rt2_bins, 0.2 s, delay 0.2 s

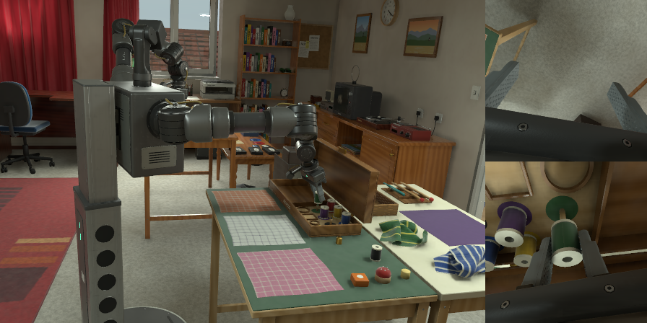R 669 -258 86, 38 -7 -92, 18 98 0, 31. L 356 423 317, 0 0 -100, 0 100 0, 110. Base. Camera -403 -1409 642, 51 82 -27, 86 -51 5

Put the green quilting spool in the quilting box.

0 128 128 125 128 128 128 196 128 128 128 128 128 128 0 128 128 128
